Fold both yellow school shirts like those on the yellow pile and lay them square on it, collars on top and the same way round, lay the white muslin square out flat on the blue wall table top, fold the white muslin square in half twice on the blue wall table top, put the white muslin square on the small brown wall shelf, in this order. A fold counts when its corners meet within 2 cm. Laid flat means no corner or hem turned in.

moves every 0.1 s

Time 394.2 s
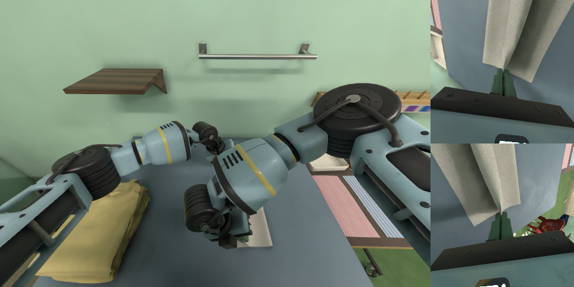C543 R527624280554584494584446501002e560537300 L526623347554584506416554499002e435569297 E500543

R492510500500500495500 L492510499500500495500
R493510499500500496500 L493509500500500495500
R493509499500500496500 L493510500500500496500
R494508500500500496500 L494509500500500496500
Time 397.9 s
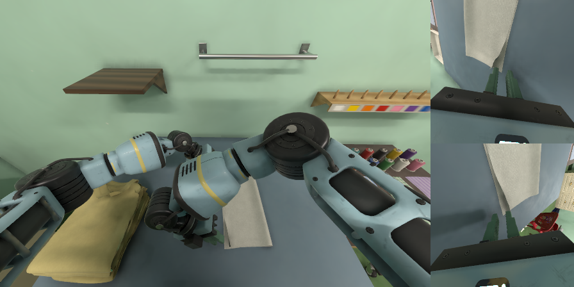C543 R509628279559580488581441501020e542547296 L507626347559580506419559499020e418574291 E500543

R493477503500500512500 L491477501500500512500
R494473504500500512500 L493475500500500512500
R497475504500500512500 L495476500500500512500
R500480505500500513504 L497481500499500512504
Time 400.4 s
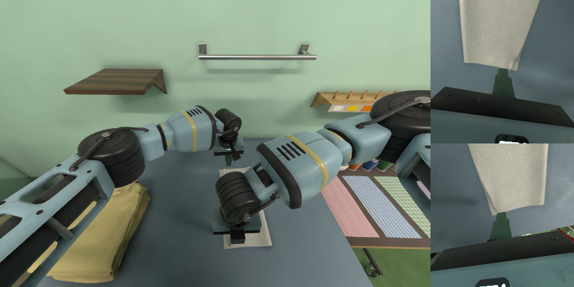C543 R520622281506600496600494502000e586538299 L521621348509600503400509499000e456557299 E500543

R506517498501500503500 L507517500500500503500
R505518498501500502500 L506518500500500503500
R505518498501500502500 L505517500500500504500
R504515499501500503500 L504514500500500504500
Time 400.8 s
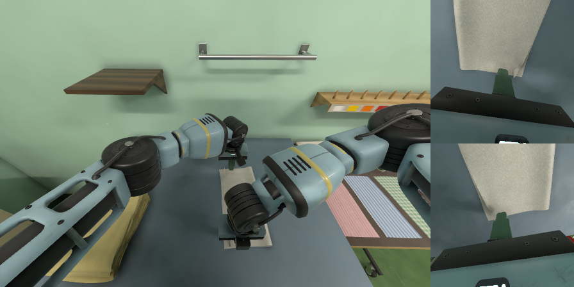C543 R523630280502600497600498502000e590544298 L524629348503600502400503499000e465561296 E500543

R502510499 L502510500500500503500
R498506499e498502501 L498506500
R494503500e494498503 L495502500
R491501501 L490501501
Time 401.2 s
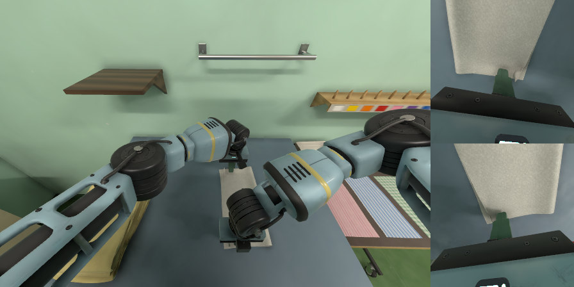C543 R522633280500600498600500502000e589545299 L523631347500600502400500499000e467562295 E500543

R489500501 L488500500
R487500500 L487499500
R487501499 L487501499
R490501500 L489501500
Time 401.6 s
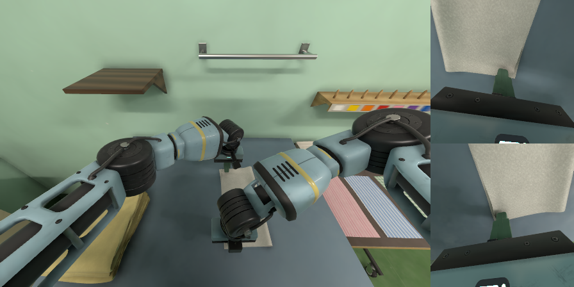C543 R517633279501600498600499502000e584546300 L518631347500600502400500499000e460562297 E500543

R493501500 L492501500
R496501500500500501500 L495502500
R498502500 L498502500
R499503500 L499503500
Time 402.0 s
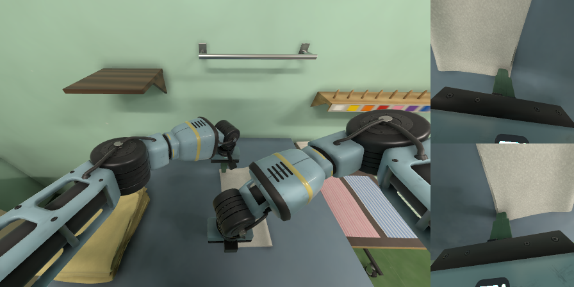C543 R515633280500600498600500502000e583547300 L515632347500600502400500499000e457562298 E500543

R500503500 L499503500
R500502500
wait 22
R500500500 L499501500
R500498500 L499498500
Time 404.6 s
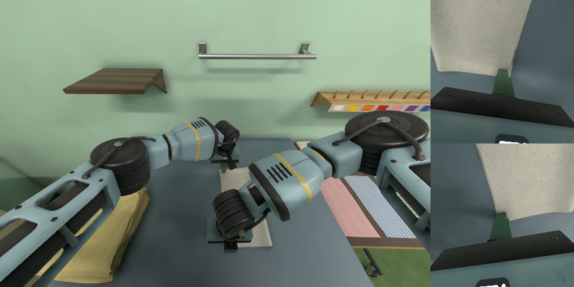C543 R515634280500600498600500502000e582547300 L515632347501600502400501499000e457562298 E500543

R500495500 L499495500
R500492500500500500510 L500492500500500500510
R501489501500500500508 L500490500500500500508
R502487501500500500513 L500488500500500500507
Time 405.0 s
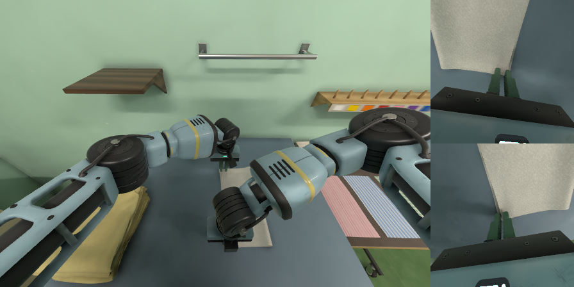C543 R515630280500600498600500502006e583545300 L515629347501600502400501499007e456560298 E500543

R503485502 L500485500
R503482504500500500507e505485498 L500482499500500500507
R504479505 L501479499
R505478505 L500479499
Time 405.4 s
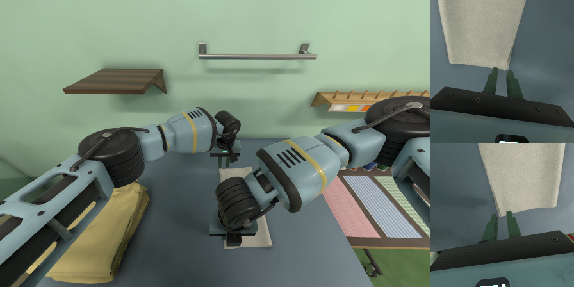C543 R516623281500600498600500502020e586539299 L515621347501600502400501499020e454556299 E500543

R503486503 L500488499
R501496501 L500496500
L500500500
hold
B500499500
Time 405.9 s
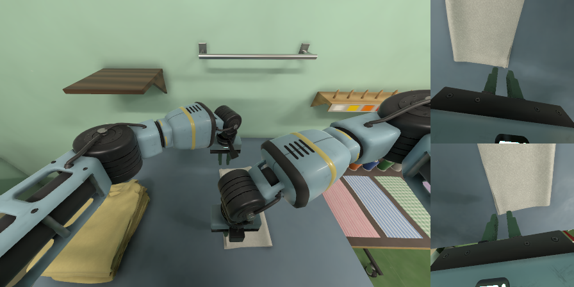C543 R517619282500600498600500502020e588537298 L515618347501600502400501499020e454554299 E500543

B497495500
B491488500
B484481499
B479475499
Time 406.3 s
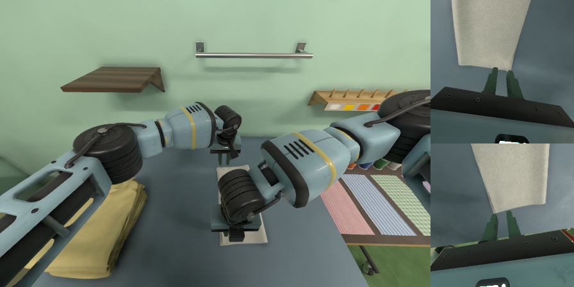C543 R518619282500600498600500501020e588537298 L515618347501600502400501499020e454554299 E500543

B477471499
B476469499
B477471499
B480475499
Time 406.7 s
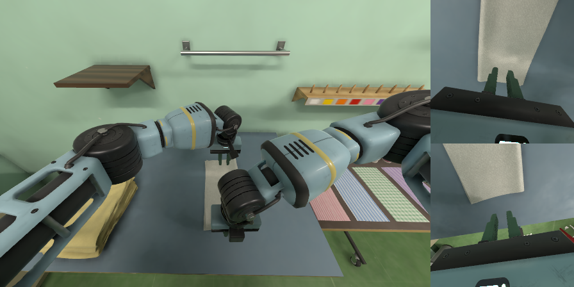C543 R517619282500600498600500502020e587537298 L515618347500600502400500499020e453554299 E500543

B485480499
B490487499
hold
hold
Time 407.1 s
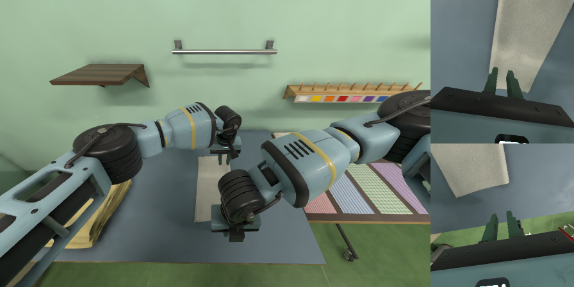C543 R517619282499600498600501502020e587537299 L515618347500600502400500499020e453555300 E500543

hold
hold
hold
hold
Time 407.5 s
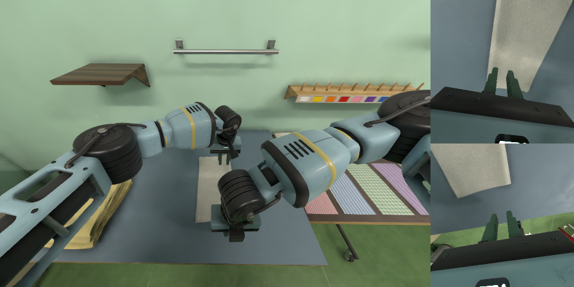C543 R517619282500600498600500502020e588537298 L515618347500600502400500499020e453554299 E500543

hold
R500500502500501500500 L498500501500499500500
R503499511500507500500 L492500504500493500500
R505499522500513500503 L485500507500486500503
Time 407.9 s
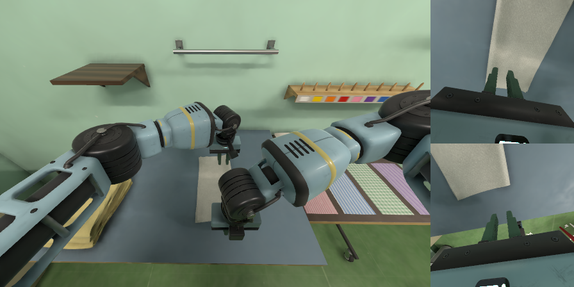C543 R518619284500600498600500497020e589537298 L514618348500600502400501494020e453554300 E500543

R505499527500516500500 L482500509500482500500
R505499527500516500500 L482500509499482500500
R504498527501516500500 L483500508499483500500
R504499527501516499503 L484500508500483500503
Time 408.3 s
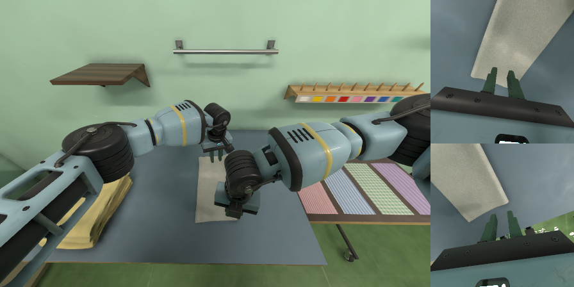C543 R520618296499600499596500473023e593538297 L506618351500600501405501468023e448554300 E500543

R504499528500516499500e502497499 L485500508500482500500
R503500528500516500500 L486500508499482500500
R502500528501516500500 L487500508499483501500
R502500528501516500500 L487501507500483501500
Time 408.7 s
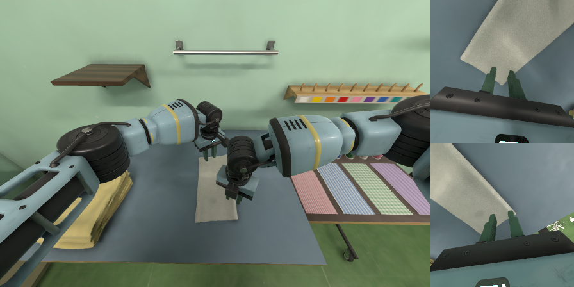C543 R522619308500600499587500451026e593538297 L500619355500600500417500444026e446555300 E500543

R502499529501516500500 L489500507500482500500
R501500528500516500504 L490500506500482500504
R500500528500516500500 L492500506500483500500
R500500529501516500500 L493500506500483500500
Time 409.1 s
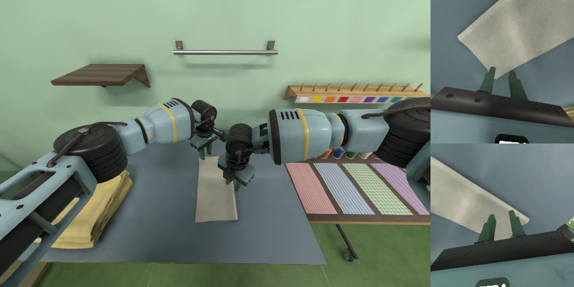C543 R522619321500600499572500431030e591540298 L495619358500600500435500424030e444555300 E500543

R500500529500516500500 L495500506499484500500
R499501529499516501503 L496501505498486499500
R498502530499515502500 L497501505499487498500
R498502530499515502500 L496502505499487498504
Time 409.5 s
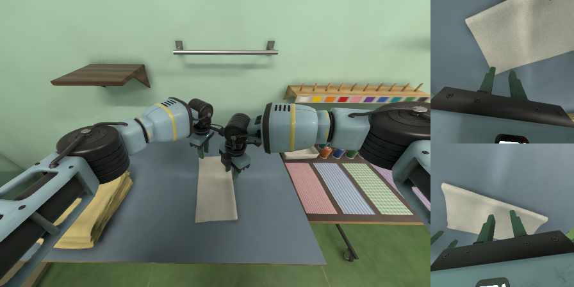C543 R522619334498600498553499415033e587543299 L493619360502600499454500411030e445556300 E500543

R498503530499515502500 L496503505498486498500
R498504530499516502500 L497504504498486499500
R497504530499516502500 L498504504499487499500
R496504530498515502504 L498504504499487498500
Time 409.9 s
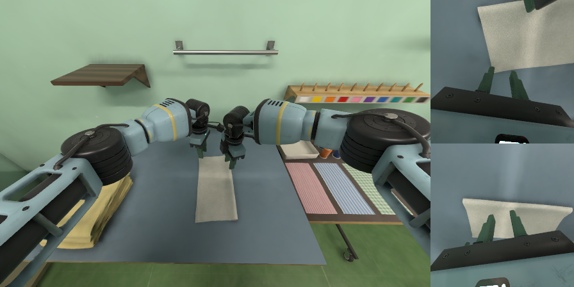C543 R521621347495600497532499405033e580547300 L492620362505600497473498404034e446557300 E500543

R496505531499515502500 L498504504499486498500
R495506531499515501500 L498504504499486499504
R495505529499514501500 L499504503499488499500
R496504525499512501500 L500504503499490499500
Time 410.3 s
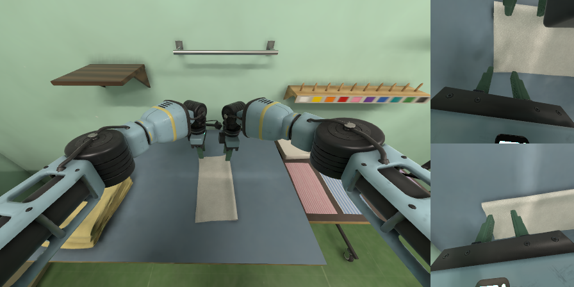C543 R519623360492600495510496401037e566552301 L491622364508600496493497400038e447558300 E500543

R497504520500510501500 L500503502499492499500
R498502511 L500501501499495499500
hold
hold
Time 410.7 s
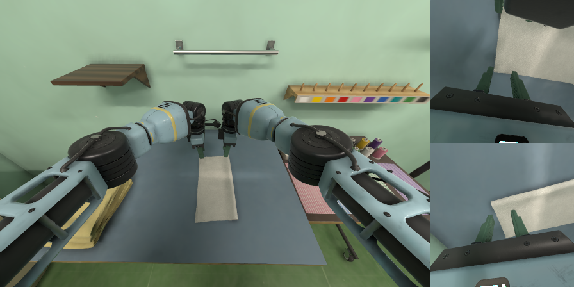C543 R518624365490599496501496400037e557555300 L491623364510599496502496400038e449559299 E500543

R500510501 L500509500
R499518502 L500518500
R497519502e481514495 L500520500
R498514503 L499514501
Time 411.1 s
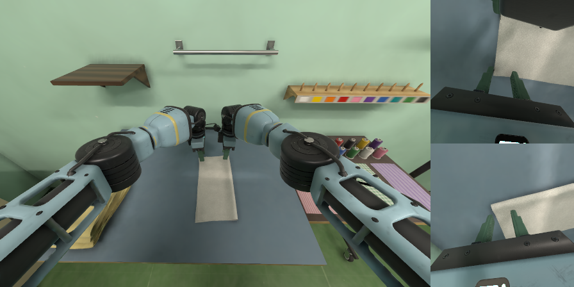C543 R518629366490599496502496400037e551559298 L491628364510599496501496400038e451561299 E500543

R500511501 L499510500
R500507500 L500506500501500500500
R501506500 L500506500
R500505499 L500505500
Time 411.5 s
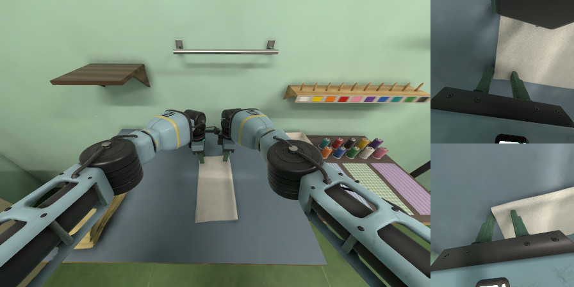C543 R518633366490599496502496400037e545562296 L491632364510599496501496400038e451563298 E500543

R499504499500501500500 L500504500
R500502500
hold
hold
hold
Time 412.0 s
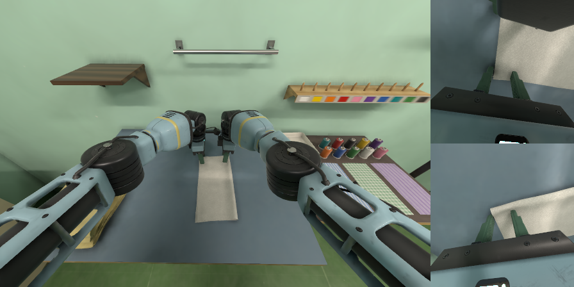C543 R518634366490599496501496400037e545563296 L491632365510599497501497400038e452564298 E500543

hold
R500502500
R500503500500500500493 L500503500499500500494
hold
hold
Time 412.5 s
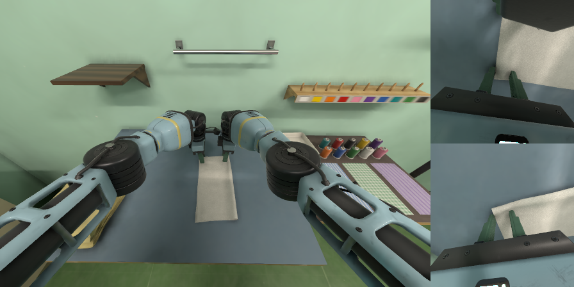C543 R518634366490599497501497400030e545563296 L491632365510599496501496400032e453564298 E500543

hold
R500502499499500500494e504500501 L500502499500500500491
Re511498503 L500502497
R500502497500500500496 L500502496499500500497
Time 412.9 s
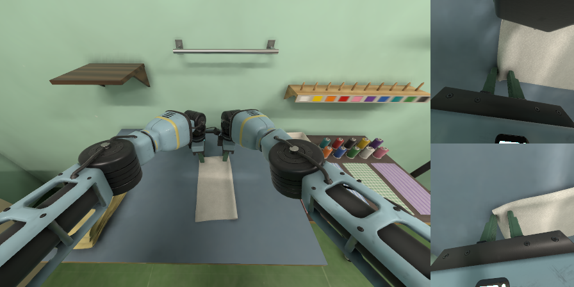C543 R517634366490599496501497400020e547562297 L491632364510599497501497400020e451563298 E500543

R500502495 L500502495
R501502495 L500502495
R500502497
hold
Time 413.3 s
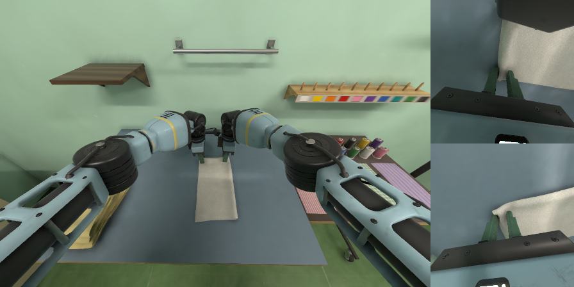C543 R518634364490599497501497400020e555559299 L491632363510599496501496400020e448563299 E500543

R500502499
hold
hold
R500502499499500500490 L500502499500500500490
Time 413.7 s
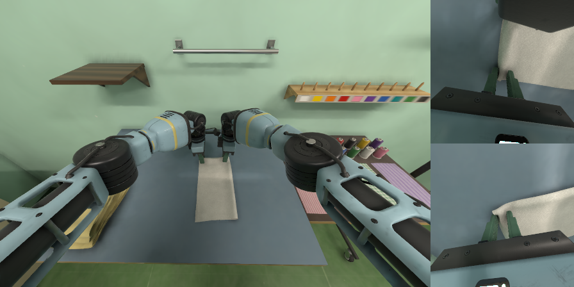C543 R518634364490599497501497400020e555559299 L491632363510599496501496400020e448563299 E500543

R500502498499500500490 L500502499500500500490
R500502498500500500491 L499502498500500500493
R500502498500500500495 L499502498500500500495
R500502497 L500503498
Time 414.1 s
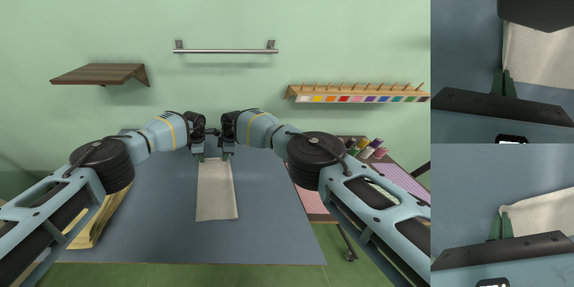C543 R517634363490599496501496400003e557559299 L491632362510599497501496400003e446563299 E500543

L500503498
R501502498 L500503498
L499503498
hold
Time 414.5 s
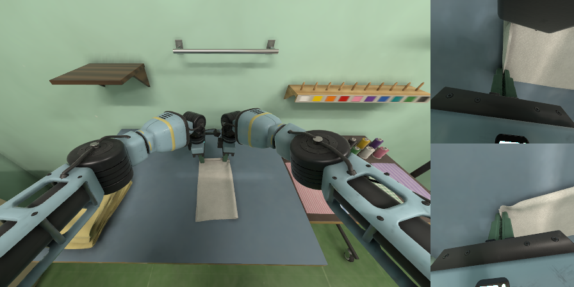C543 R517634363490599496501497400003e558558300 L491632361510599497501497400003e445563299 E500543

hold
hold
R501497495502500500500 L500498495501500500500
R501492490504500500500 L500493490503500500500
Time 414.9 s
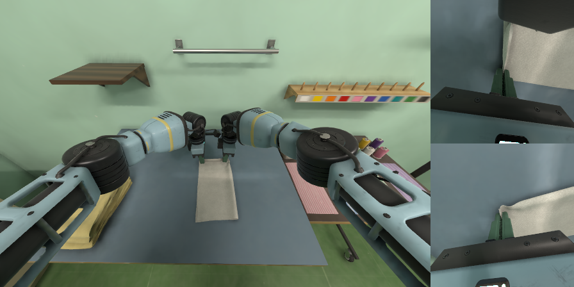C543 R518633361490600499501499400003e561557300 L491631359510599498501498400003e443563298 E500543

R501487488504500500500 L500488489505500500500
R500487488504500500500 L500487488505500500500
R501487488504499500500 L500488488504500500500
R501488488504500500500e522488498 L500488488504500500500
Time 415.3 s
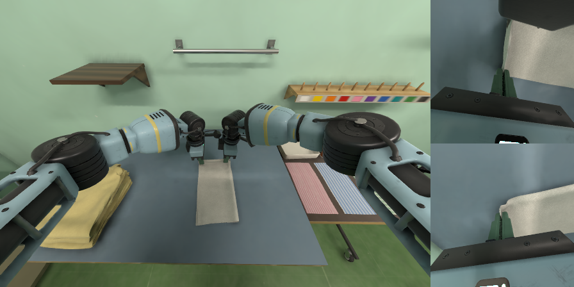C543 R518627356490599505501505400003e573549301 L491626355510599505501505400003e432560298 E500543

R501487488504500500500e520486497 L501487488504500500500
R501487487504500500500e516484498 L501487488504500500500
R501487487504500500500 L501487488504500500500
R501487487504500500500 L500486488505500500500
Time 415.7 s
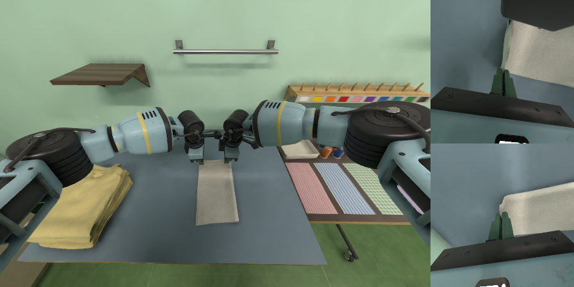C543 R518621350490599512501512401003e581543300 L492620349510599512501512401003e425556298 E500543

R501486487505500500500 L500486487504500500500
R501487488504500500500 L501487488504500500500
R501492493502500500500 L501491493
hold
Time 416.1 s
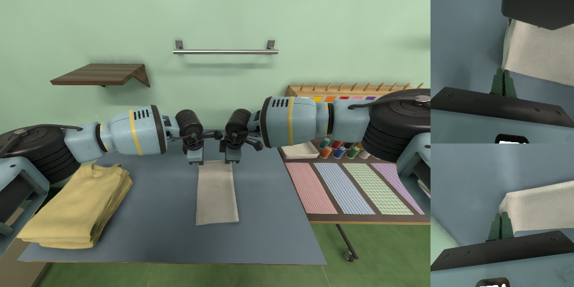C543 R519617347490598517501517401003e585537299 L492615345510598517502517401003e420553297 E500543

R500500500
hold
hold
hold
R499500500
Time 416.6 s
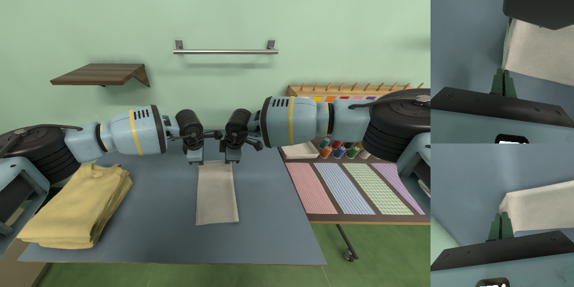C543 R518617346490598517501517401003e585537299 L492615345510598517502517401003e420553297 E500543

hold
hold
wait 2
B496500500
B484500500
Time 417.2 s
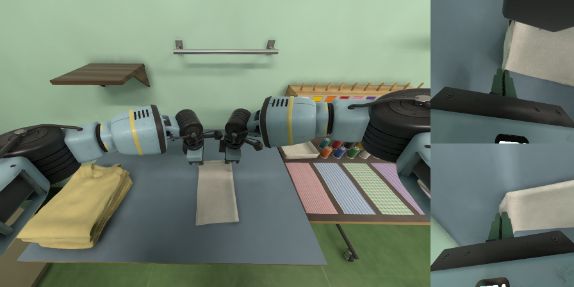C543 R518617346490598517501517401003e585537298 L492616345510598517502517401003e420553296 E500543

B468500500
B456500500
B454500500
B460500500
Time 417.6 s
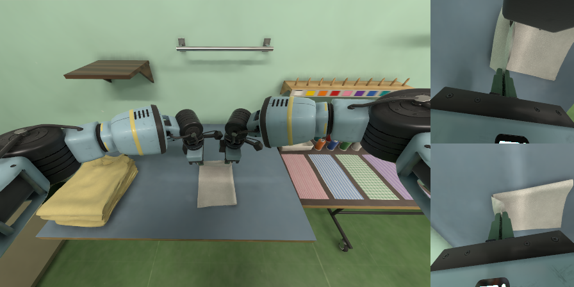C542 R518617347490598517501517401003e585537300 L492615346510598517501517401003e420554298 E500543

B474500500
hold
hold
hold
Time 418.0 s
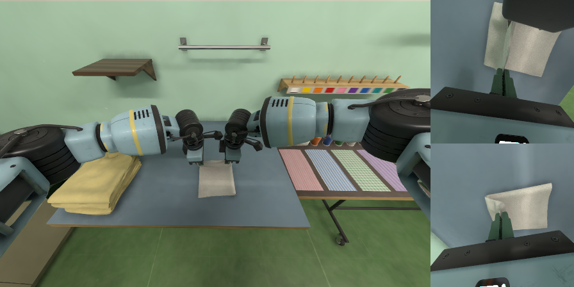C543 R518617346490598517501517401003e585537299 L492615345510598517502517401003e420553297 E500543

hold
hold
hold
hold
